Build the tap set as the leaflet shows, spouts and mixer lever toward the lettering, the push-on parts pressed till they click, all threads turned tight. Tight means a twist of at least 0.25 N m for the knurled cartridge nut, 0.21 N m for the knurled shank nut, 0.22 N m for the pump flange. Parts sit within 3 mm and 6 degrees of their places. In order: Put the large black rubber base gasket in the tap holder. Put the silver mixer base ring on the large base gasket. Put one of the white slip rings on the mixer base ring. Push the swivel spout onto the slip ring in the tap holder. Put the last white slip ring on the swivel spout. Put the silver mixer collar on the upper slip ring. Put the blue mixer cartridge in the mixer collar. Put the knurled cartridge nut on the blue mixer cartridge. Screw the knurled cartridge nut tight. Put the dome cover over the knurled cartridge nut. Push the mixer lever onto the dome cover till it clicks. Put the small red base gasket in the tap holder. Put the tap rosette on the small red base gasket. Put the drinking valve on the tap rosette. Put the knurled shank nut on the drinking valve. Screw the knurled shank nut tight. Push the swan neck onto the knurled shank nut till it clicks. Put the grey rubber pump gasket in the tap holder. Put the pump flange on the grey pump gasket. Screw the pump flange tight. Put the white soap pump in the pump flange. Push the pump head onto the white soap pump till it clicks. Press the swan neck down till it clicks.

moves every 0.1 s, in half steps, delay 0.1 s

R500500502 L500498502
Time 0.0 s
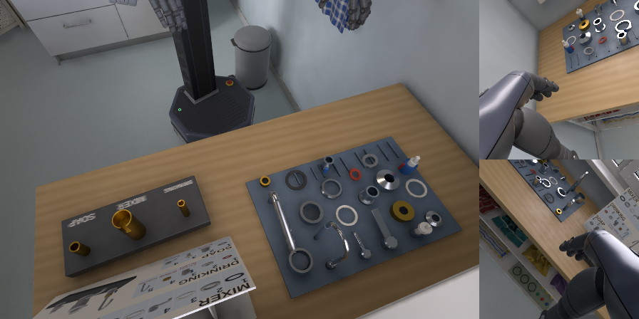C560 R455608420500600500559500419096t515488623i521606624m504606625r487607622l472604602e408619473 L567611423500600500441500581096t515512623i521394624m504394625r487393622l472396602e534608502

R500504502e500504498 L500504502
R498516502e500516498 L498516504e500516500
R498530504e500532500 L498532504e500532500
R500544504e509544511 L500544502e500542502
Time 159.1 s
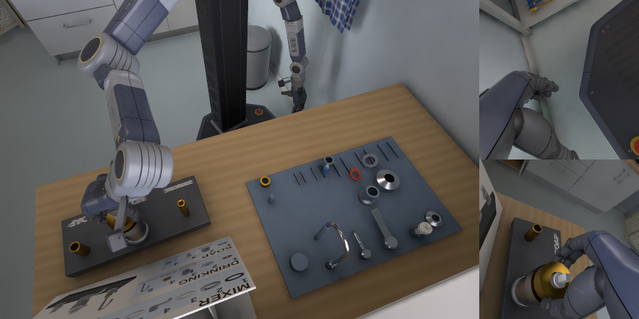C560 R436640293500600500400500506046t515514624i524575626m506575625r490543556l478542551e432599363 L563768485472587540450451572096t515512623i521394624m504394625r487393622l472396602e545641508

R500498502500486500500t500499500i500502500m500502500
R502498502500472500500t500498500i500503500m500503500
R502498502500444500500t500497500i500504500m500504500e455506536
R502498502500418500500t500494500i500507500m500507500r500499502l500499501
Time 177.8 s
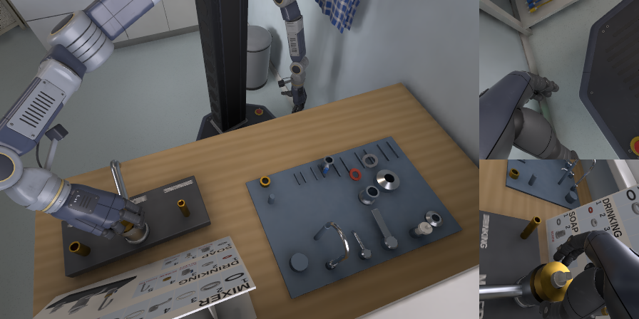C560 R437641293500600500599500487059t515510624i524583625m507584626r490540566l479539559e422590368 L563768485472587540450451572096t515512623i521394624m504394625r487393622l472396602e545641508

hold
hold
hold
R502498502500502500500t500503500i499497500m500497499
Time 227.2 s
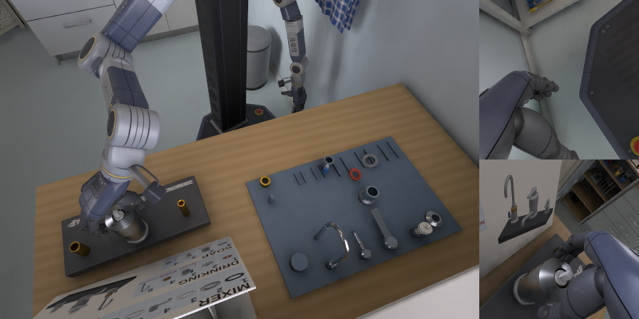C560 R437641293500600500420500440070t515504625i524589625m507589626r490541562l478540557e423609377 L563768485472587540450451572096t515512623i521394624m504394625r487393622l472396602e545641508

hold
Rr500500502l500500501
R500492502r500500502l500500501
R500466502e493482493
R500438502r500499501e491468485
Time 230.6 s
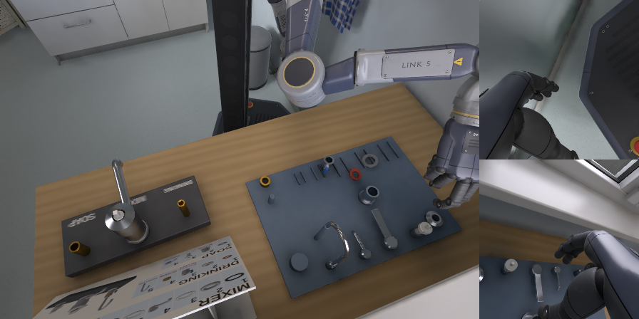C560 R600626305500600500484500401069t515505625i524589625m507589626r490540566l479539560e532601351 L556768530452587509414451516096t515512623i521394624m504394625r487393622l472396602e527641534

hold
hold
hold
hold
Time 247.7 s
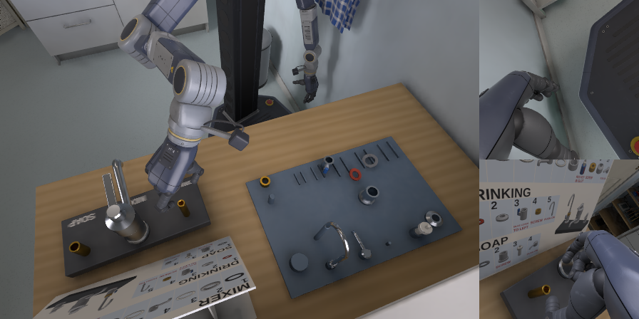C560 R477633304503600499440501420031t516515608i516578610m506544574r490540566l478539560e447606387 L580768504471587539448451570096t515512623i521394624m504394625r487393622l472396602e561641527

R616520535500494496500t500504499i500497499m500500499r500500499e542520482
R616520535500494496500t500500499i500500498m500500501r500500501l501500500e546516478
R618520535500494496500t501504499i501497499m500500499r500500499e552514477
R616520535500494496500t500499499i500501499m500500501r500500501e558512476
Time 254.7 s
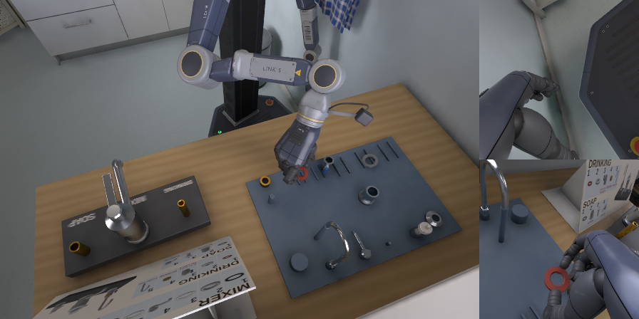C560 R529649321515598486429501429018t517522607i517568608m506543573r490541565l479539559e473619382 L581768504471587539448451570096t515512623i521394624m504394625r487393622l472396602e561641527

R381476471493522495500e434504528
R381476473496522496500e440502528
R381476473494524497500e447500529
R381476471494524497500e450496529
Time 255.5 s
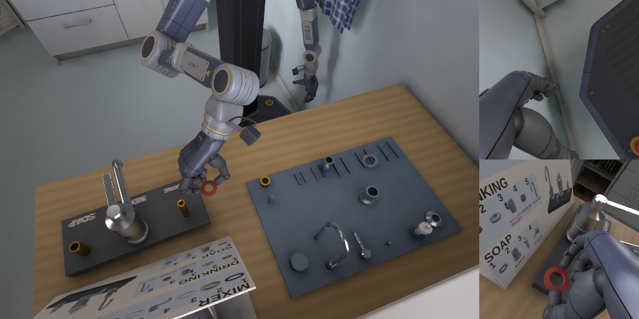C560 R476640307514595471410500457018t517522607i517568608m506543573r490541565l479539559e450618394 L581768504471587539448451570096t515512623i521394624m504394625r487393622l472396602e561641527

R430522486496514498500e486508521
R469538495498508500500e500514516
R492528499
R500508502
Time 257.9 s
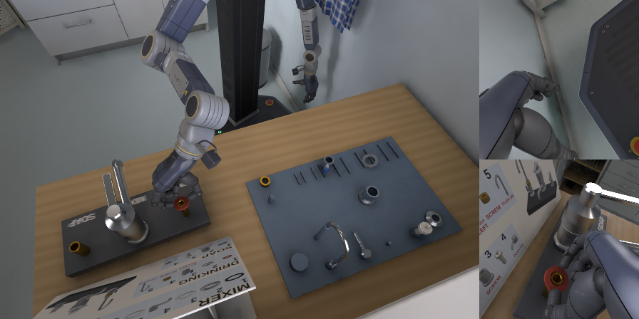C560 R465652305512594468407500464019t517522607i517568608m506543573r490541565l479539559e450622399 L580768504471587539448451570096t515512623i521394624m504394625r487393622l472396602e561641527

R500500502
R500502502
R500502502
hold
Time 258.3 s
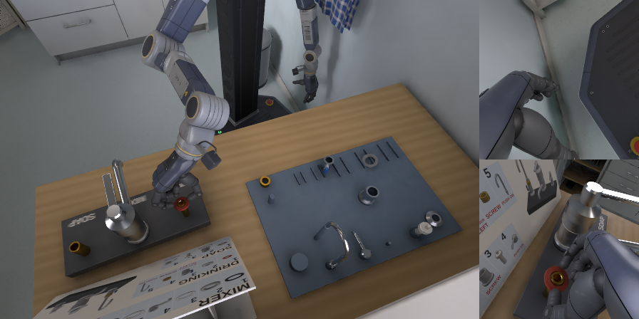C560 R465652305512594468407500464019t517522607i517568608m506543573r490541565l479539559e450622399 L580768504471587539448451570096t515512623i521394624m504394625r487393622l472396602e561641527

hold
hold
R500516502
R500536502e503508510
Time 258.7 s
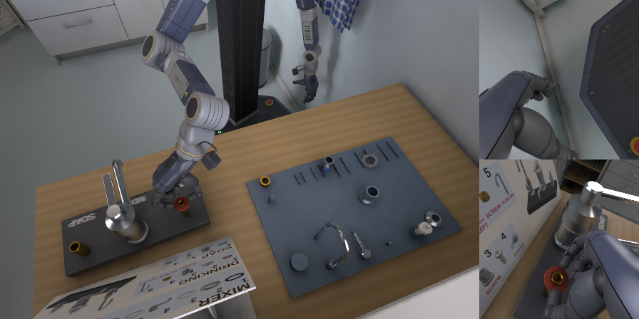C560 R465654305512594468407500464019t517522607i517568608m506543573r490541565l479539559e450623400 L580768504471587539448451570096t515512623i521394624m504394625r487393622l472396602e561641527

R502544504e503510512
R500544504e505512512
R500538502
R500530502
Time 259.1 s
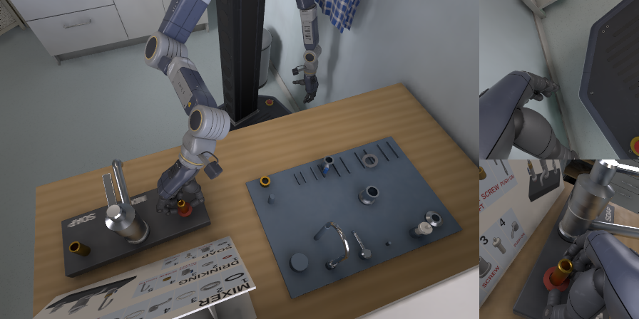C560 R465665305512594468407500464018t517522607i517568608m506543573r490541565l479539559e451625402 L580768504471587539448451570096t515512623i521394624m504394625r487393622l472396602e561641526

R500516502
hold
hold
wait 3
Rt500498500i500502500
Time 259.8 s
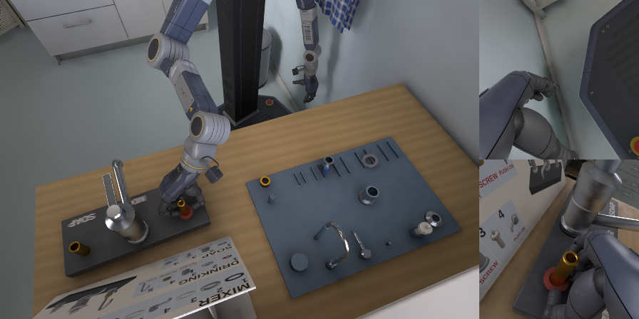C560 R465666305512594468407500464018t517522607i517568608m506543573r490541565l479539559e452626402 L580768504471587539448451570096t515512623i521394624m504394625r487393622l472396602e561641526

Rt500497500i500503500
Rt499494501i499508500
Rt499497500i499507500m500500501
hold
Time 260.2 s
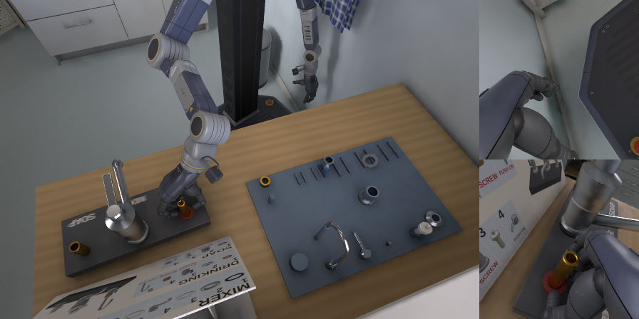C560 R465666305512594468407500464027t516517607i517575608m506543573r490541565l479539559e452626402 L580768504471587539448451570096t515512623i521394624m504394625r487393622l472396602e561641527

Rr500500501l500500501
hold
hold
R500484502
R500458502
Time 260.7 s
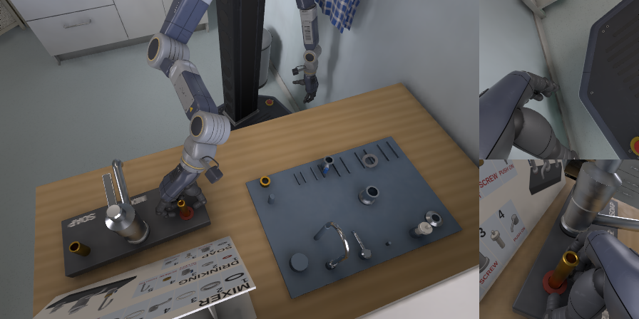C560 R465665305512594468407500464028t516518607i516576608m506543574r490541566l479539560e452626402 L580768504471587539448451570096t515512623i521394624m504394625r487393622l472396602e561641527

R500434504
R502420504e484474481
R500412502e482468476
R500408502e485466473
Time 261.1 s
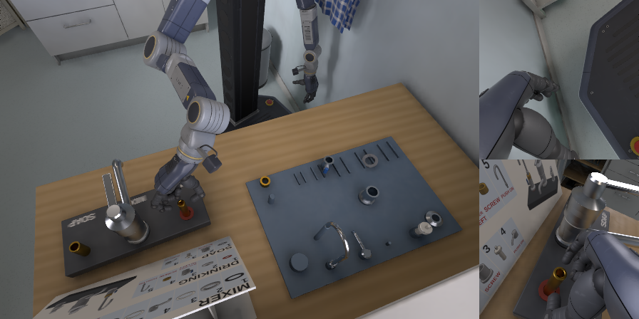C560 R465651305512594468407500464028t516518607i516576608m506543574r490541566l479539560e449621398 L580768504471587539448451570096t515512623i521394624m504394625r487393622l472396602e561641526

R502410502e487464471
R500410502e489462471
R500418502e492466475
R500434502e494470478
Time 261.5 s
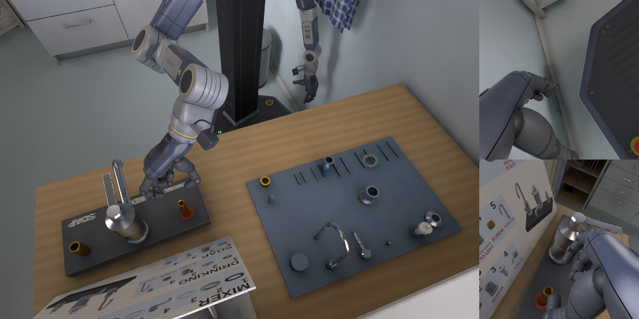C560 R465631305512594468407500464028t516518607i516576608m506543574r490541566l479539560e446613392 L580768504471587539448451570096t515512623i521394624m504394625r487393622l472396602e561641527

R500458502
hold
R500496504
hold
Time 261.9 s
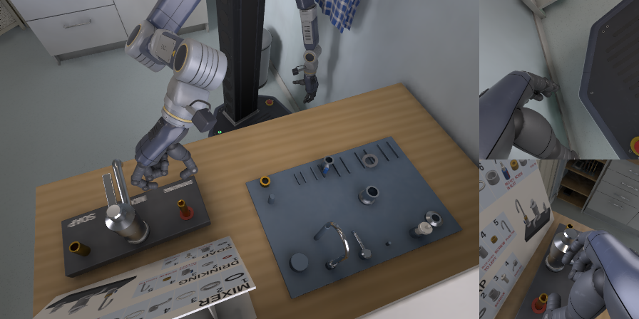C560 R466624305513594468407500464028t516518607i516576608m506543574r490541566l479539560e446610390 L580768504471587539448451570096t515512623i521394624m504394625r487393622l472396602e561641527

hold
hold
hold
R498498502
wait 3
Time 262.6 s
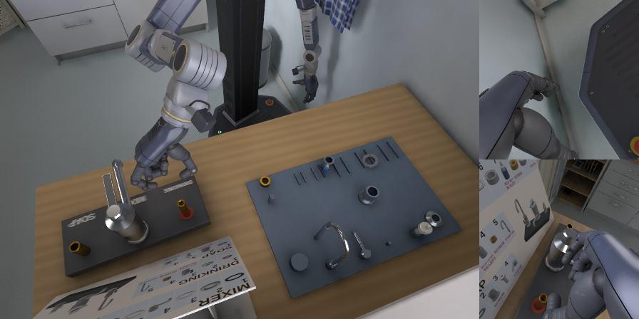C560 R465624305512594468407500464028t516518607i516576608m506543574r490541566l479539560e446610391 L580768504471587539448451570096t515512623i521394624m504394625r487393622l472396602e561641527

B500500503
B502500513
B505499528
B507498542
B508498553
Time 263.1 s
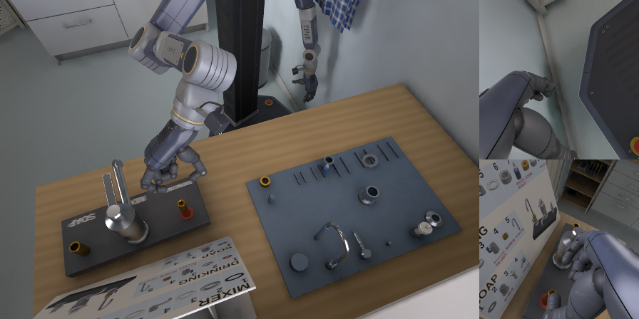C560 R476624301515594469409500458028t516518607i516576608m506543574r490541566l479539560e454610383 L580768507469587537444451567096t515512623i521394624m504394625r487393622l472396602e558641528

B510499562
B511499568
B511498570
B511498570
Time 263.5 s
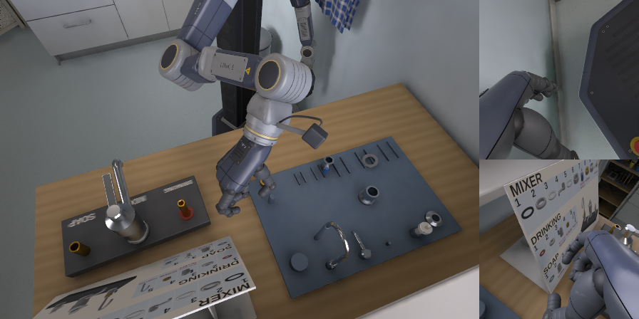C560 R522624291521594473421500439028t516518607i516576608m506543574r490541566l479539560e479610368 L576768515461587530431451553096t515512623i521394624m504394625r487393622l472396602e551641531

B510498566
B509498558
B507499548
B506499537
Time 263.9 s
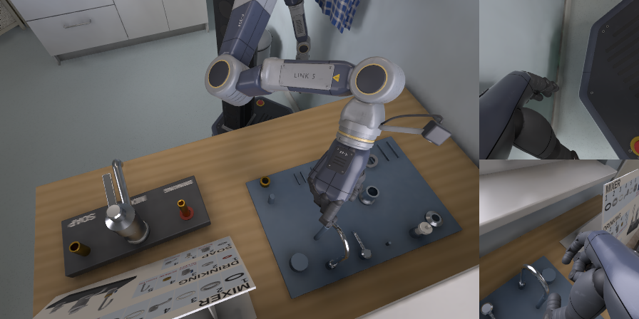C560 R559624291525594477433500426028t516518607i516576608m506543574r490541566l479539560e503610359 L572768521456587522422451539096t515512623i521394624m504394625r487393622l472396602e544641532

B504499523
hold
hold
hold
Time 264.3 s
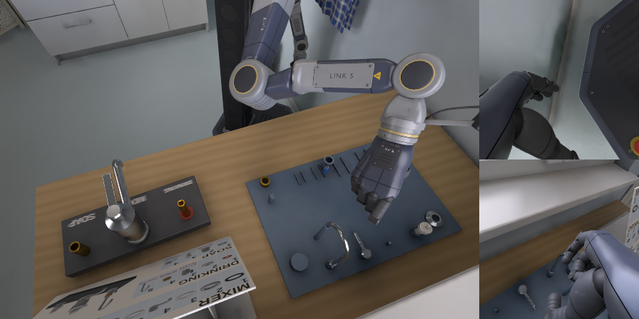C560 R567624292526594478436500423028t516518607i516576608m506543574r490541566l479539560e508610357 L571768522456587520421451536096t515512623i521394624m504394625r487393622l472396602e542641532

hold
hold
R504500504
R521510506500498500500t500497501i499503501
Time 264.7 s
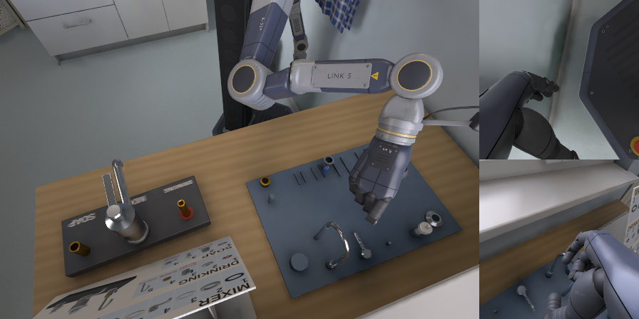C560 R567624292526594478436500423028t516518607i516576608m506543574r490541566l479539560e509610357 L571768522456587520421451536096t515512623i521394624m504394625r487393622l472396602e543641532

R543524510500494500500
R570538516500492500500
R590548518500490500500t500499501e550508497
R598552519498488500500e554504499
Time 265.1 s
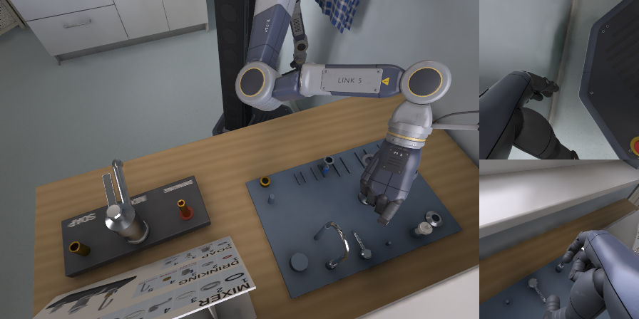C560 R579631294527594480440500420032t516515608i516579609m506543574r490541566l479539560e517612357 L571768522456587520421451536096t515512623i521394624m504394625r487393622l472396602e542641532

R598552519498488500500e558504501
R598552521500488500500e563504504
R596552521500488498500e565502506
R596552519500488498500e567496508
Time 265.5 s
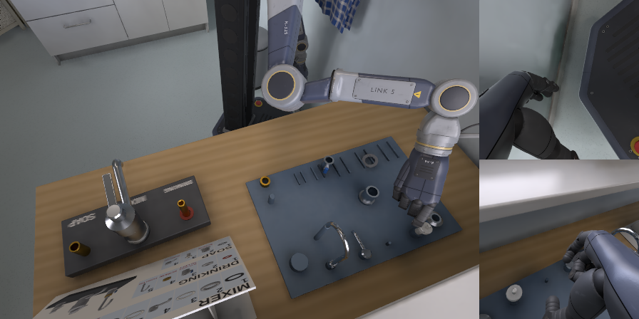C560 R602644297529594482447500415032t516514608i516579609m506543574r490541566l479539560e531613357 L571768522456587520421451536096t515512623i521394624m504394625r487393622l472396602e543641532

R596554517498490500500e571494511
R586560516498490500500e568496516
R568564516500492498500e558500519
R539558510500496498500
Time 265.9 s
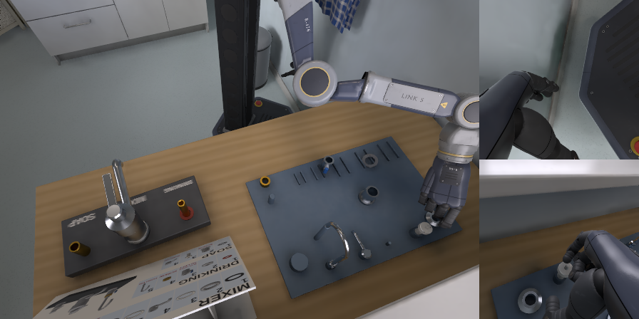C560 R622657301530594484454500411032t516514608i516579609m506543574r490541566l479539560e546612360 L571768522456587520421451536096t515512623i521394624m504394625r487393622l472396602e543641532

R515546505
R502526502
hold
hold
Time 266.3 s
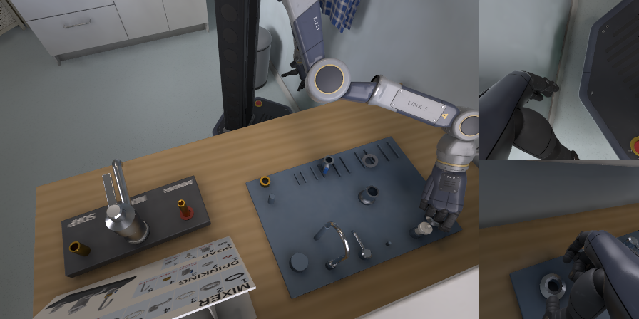C560 R626666301530594485455500411032t516514608i516579609m506543574r490541566l479539560e549613362 L571768522456587520421451536096t515512623i521394624m504394625r487393622l472396602e543641532

hold
R498498500500498500500
hold
R498510502500502500500
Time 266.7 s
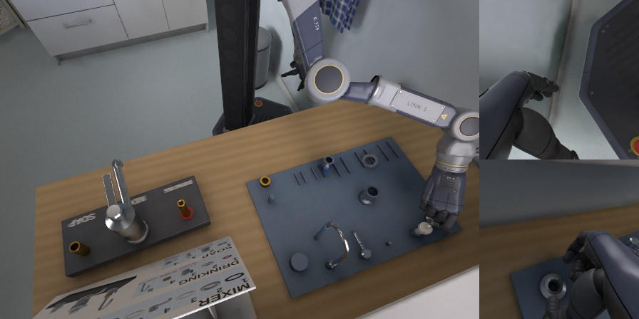C560 R626666301531594485456500410032t516514608i516579609m506543574r490541566l479539560e549613362 L571768522456587520421451536096t515512623i521394624m504394625r487393622l472396602e543641532

R496532502500506500500
R496544502500506500500
R496542502
R498528502
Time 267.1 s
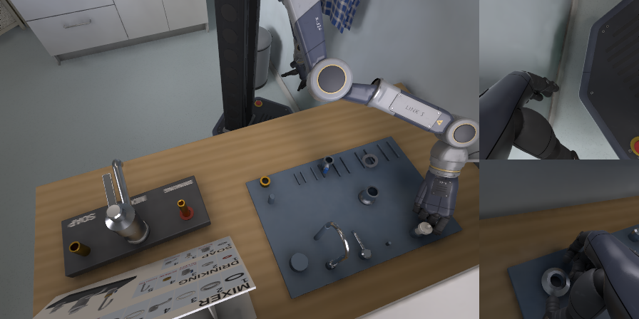C560 R625675301530594484453500412032t516514608i516579609m506543574r490541566l479539560e551615365 L571768522456587520421451536096t515512623i521394624m504394625r487393622l472396602e543641532

R498512502
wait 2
Rt499499500
Rt500505499i501495499
hold
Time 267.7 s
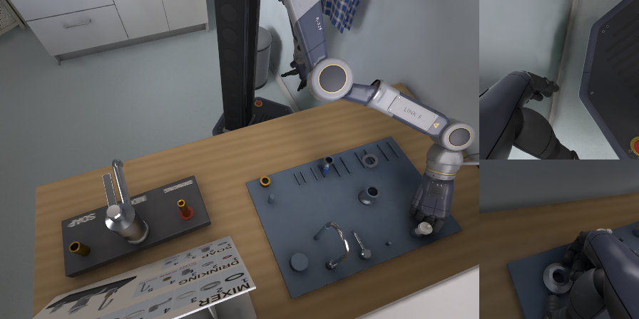C560 R625676301530594484453500412032t516515608i516579608m506543574r490541566l479539560e552615365 L571768522456587520421451536096t515512623i521394624m504394625r487393622l472396602e543641532

Rt500505499
Rt500505500i501495500
Rt500504500i501495500
Rt499500500i499500500
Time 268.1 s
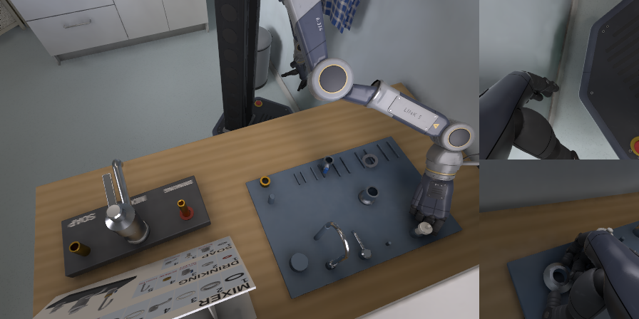C560 R625676301530594484453500412023t517520607i517573608m506543574r490541566l479539560e552615365 L571768522456587520421451536096t515512623i521394624m504394625r487393622l472396602e543641532

Rt499501499i500498499r500500499l500500499
Rt500504499i501495498m500500497r500500497l500500497
Rt500507498i501492497l501500497
Ri501493498m500500497r500500497
